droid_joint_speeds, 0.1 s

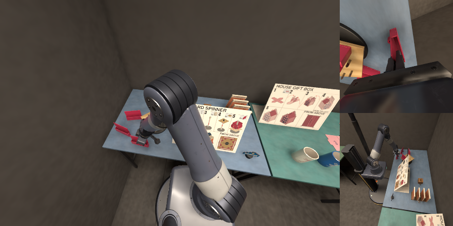R joints -55 45 103 37 17 -66, 290 396 74, 3 35 -94, -100 7 -1, 2. Torso joints 554. Base. Head 10 53. Camera 14 168 772, 60 10 -80, 17 -99 0

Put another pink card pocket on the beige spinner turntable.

[0.10, -0.30, -0.04, -0.69, 0.15, 1.13, 1.00, 0.000, 0.000, 0.000, 0.00, 0.00, 0.00]
